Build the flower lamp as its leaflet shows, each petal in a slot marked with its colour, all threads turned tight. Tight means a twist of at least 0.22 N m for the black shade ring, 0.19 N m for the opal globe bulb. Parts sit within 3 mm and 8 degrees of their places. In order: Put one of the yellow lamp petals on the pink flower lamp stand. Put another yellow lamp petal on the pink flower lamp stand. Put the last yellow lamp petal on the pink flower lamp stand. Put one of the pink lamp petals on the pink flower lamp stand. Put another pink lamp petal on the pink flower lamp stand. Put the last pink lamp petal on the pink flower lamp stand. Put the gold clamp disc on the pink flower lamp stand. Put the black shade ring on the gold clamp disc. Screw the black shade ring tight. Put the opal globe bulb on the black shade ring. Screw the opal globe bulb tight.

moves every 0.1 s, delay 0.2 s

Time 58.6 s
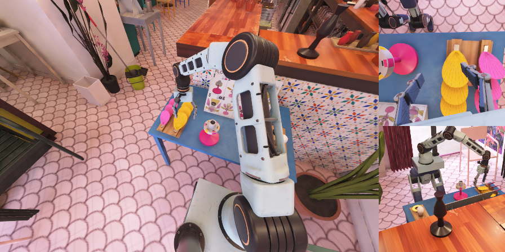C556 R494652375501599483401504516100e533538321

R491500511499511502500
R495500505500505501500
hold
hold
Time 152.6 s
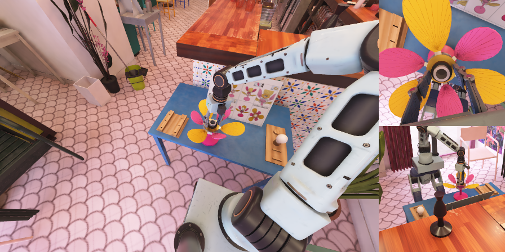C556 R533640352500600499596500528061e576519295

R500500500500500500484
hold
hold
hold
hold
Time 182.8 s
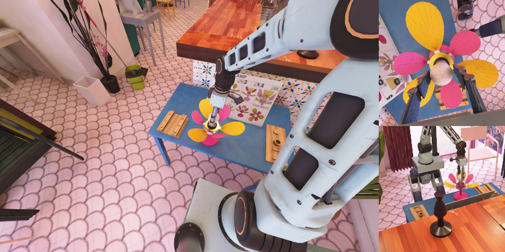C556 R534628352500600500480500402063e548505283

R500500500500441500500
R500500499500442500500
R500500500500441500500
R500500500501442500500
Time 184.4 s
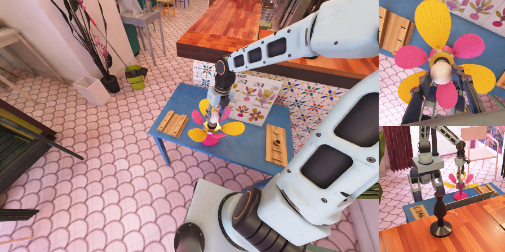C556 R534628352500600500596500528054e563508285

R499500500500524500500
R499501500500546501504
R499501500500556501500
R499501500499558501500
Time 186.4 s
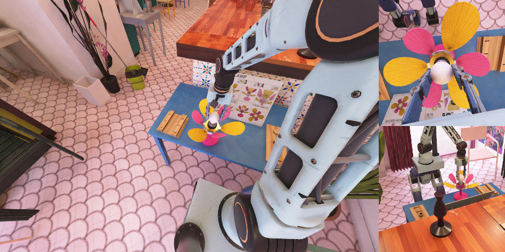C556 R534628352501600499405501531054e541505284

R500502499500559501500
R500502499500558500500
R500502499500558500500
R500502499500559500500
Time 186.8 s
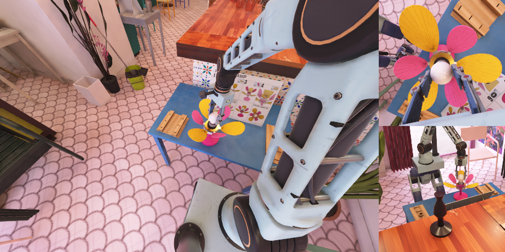C556 R534628352500600499472501596054e537505283

R500502499500559500500
R500502499500559500500
R499502500500559500500
R499502500499559500500
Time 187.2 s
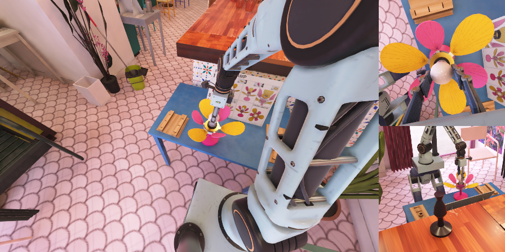C556 R534628352500600500556500583054e533504282

R499502500499557500500
R499502500500554500500
R500502500500535500500
R500502501500514501500
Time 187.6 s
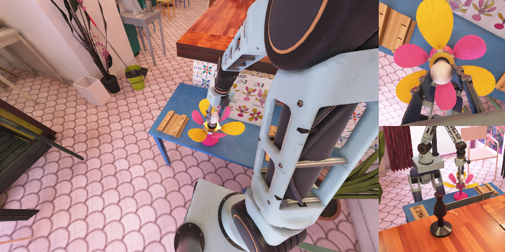C556 R534629352500600500597500522054e530505282

hold
hold
R500500500500500500500
hold
hold
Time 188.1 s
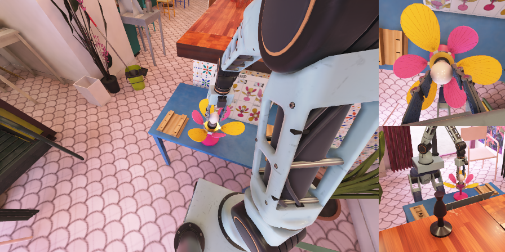C556 R534629352500600501600500500054e528505282

hold
R500500500500500500510
R500500500500500500509
hold
hold
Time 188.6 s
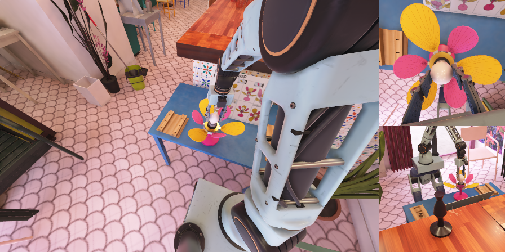C556 R534629352500600501600500500058e528505282

R500500500500499500500
R500501501500482500500
R500502501500458500500
R500501501500445500500
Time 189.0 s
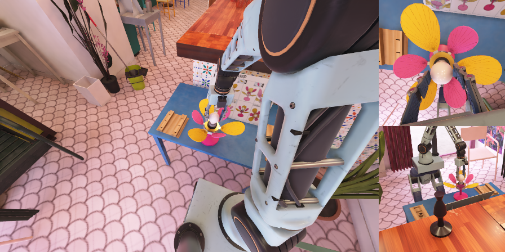C556 R534629352500600501600500504063e528505282

R500500500500443500500
R500500500500441500500
R500500500500441500500
R500499501500441500500
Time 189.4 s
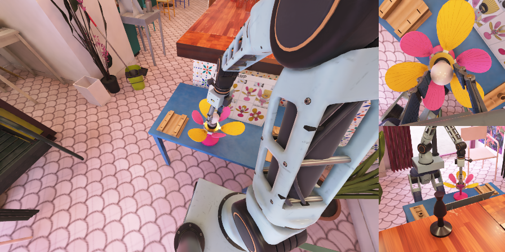C556 R534629352500600500567500574063e531505283

R500499500500441500500
R500500500500441500500
R500501500500441500500
R500500500500442500500
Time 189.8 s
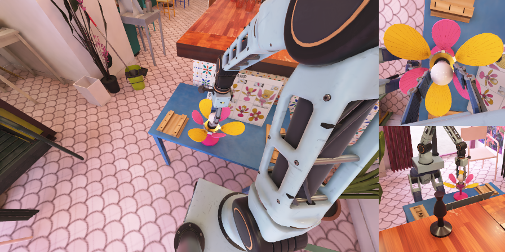C556 R534629352500600499475501597063e536505283

R500500500500442501500
R500500500500441501500
R500500500500442500500
R500500500501442500500
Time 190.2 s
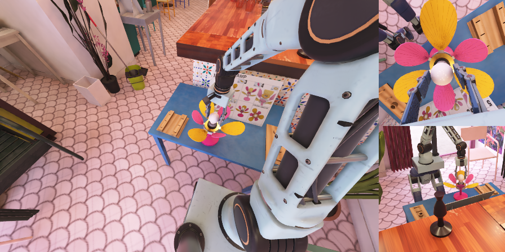C556 R534629352500600499415500552063e539505283

R500500500501442500500
R500500500500442500500
R500500500500441500500
R501500500500441500500
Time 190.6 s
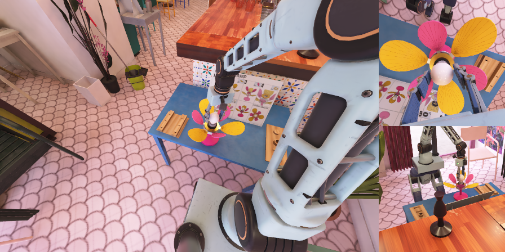C556 R534629352500600500405500468063e543505284

R500500500501442500500
R500500500501442500500
R500500500500442499500
R500500500500441499500
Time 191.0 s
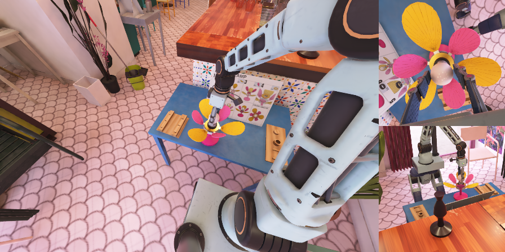C556 R534629352500600500463500407063e548505284

R500500500500441500500
R500500500500442500500
R500500500501442500500
R500500500501441500500
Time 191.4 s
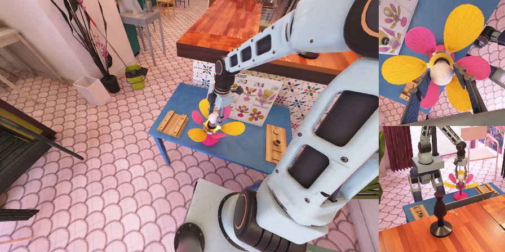C556 R534629352500600500548500412063e553506285

R501500500500442500500
R500500500500441500500
R500500500500442500500e524509505
R500500500500459500500
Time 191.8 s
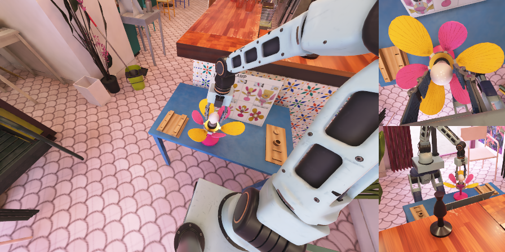C556 R534629352500600500598500480063e559507285

R501500500500484500500e512505502
R499500500
R500500500500500500500
hold
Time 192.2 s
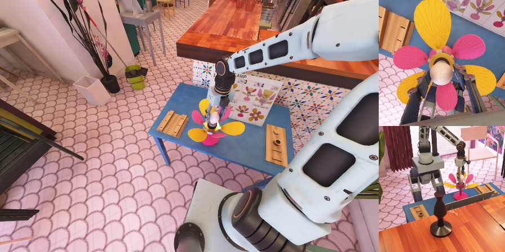C556 R534629352500600500596500528063e566510287

R500500500500500500484
hold
hold
hold
R501500500500501500500
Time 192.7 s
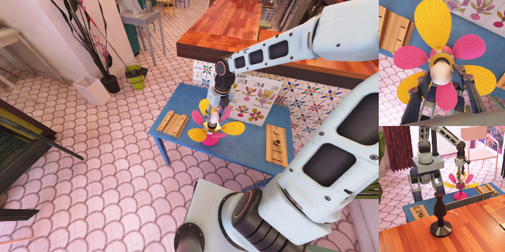C556 R534629352500600500596500529055e567510287

R501500500500518500500
R500501500500541500500
R500501500500554500504
R500501500500557500500
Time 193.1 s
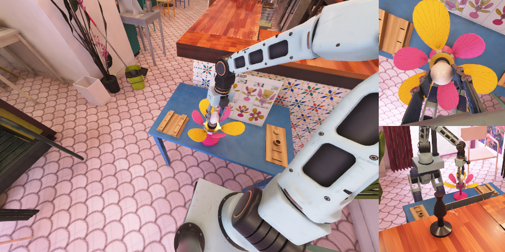C556 R534629352500600500598500518054e566510286

R500501500500558501500
R500501500500559501500
R500501500500559501500
R500501500500559500500
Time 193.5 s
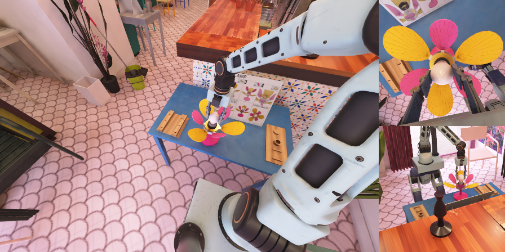C556 R534629352500600501580500440054e558507285

R501501500500558500500
R501501500500559500500
R501501500499559500500
R501501500499557500500
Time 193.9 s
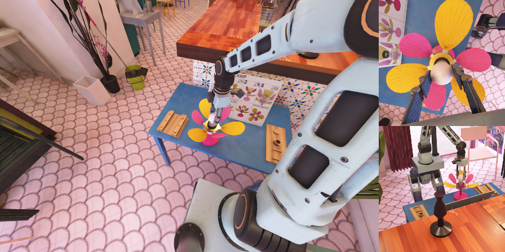C556 R534629352500600500505500400054e552506284

R501501500500557500500
R501501500500559501500
R501501500499558501500
R501501500499558501500
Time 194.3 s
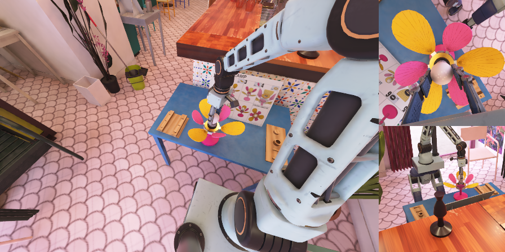C556 R534629352501600500419501441054e546505284

R501501500499558501500
R500501500500558501500
R500501500500558501500
R501501500500559501500
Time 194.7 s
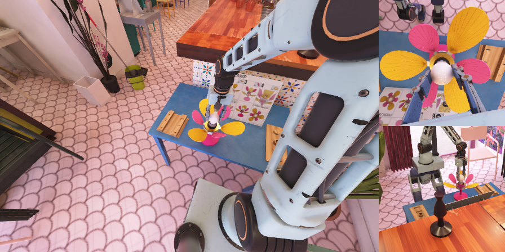C556 R534629352501600500401501513054e543505284

R501501500500559501500
R500501500500558501500
R500501500500558500500
R500501500500557500500
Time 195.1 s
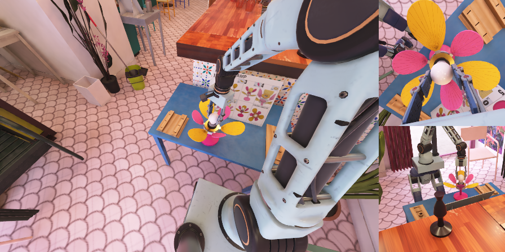C556 R534629352500600499447501585054e539505284

R500501500500547500500
R500501500500531500500
R500501500500523500500
R500501500500520500500
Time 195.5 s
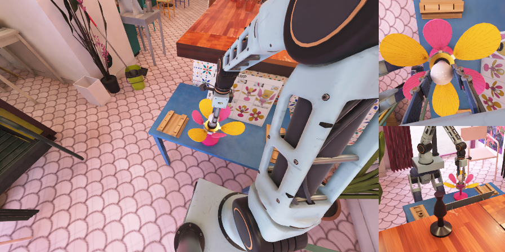C556 R534629352500600500524500597054e535505283

R500501500500520500500
R500501500500520500500
R500501500500515500500
hold
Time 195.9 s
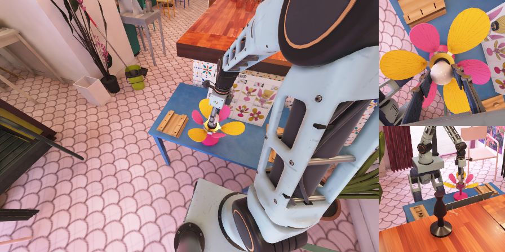C556 R534629352500600500553500585054e534505283

hold
R500501500500501500511
hold
hold
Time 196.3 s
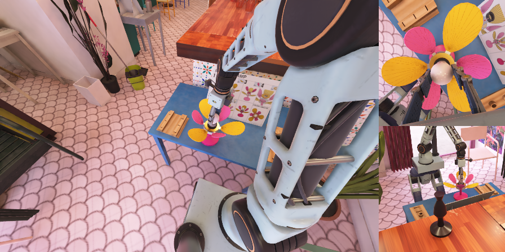C556 R534629352500600500563500577054e533505283

hold
hold
hold
R500494500
R500486500
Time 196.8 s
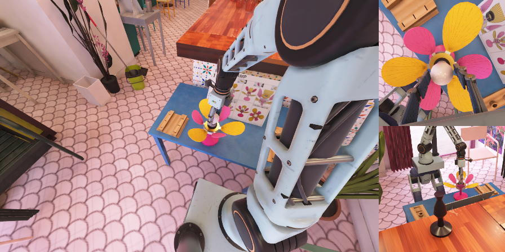C556 R534630352500600500564500577065e533505283

R501474500
R503465502
R515465511502498499500
R529471521504496499500
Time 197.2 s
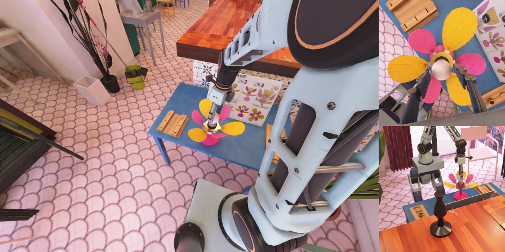C556 R534622352500600501564500577065e534503280

R541484529510492497500
R545494533516488495500
R544498531521485493500
R541498530523483491500
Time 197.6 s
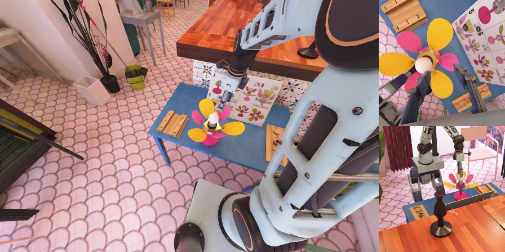C556 R547612362502599511557489582065e537502276

R532498523521485490500
R525499519518488490500
R516499512512492493500
R509499506507495496500
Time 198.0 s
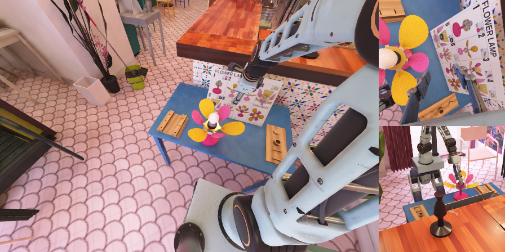C556 R563611373508591542534458584065e541500272

R505500503
R502500501501500499500
hold
hold
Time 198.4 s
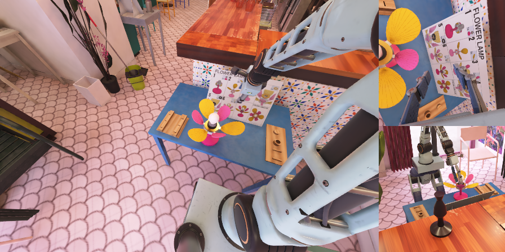C556 R567611376510586550526449582065e543500271

hold
hold
hold
hold
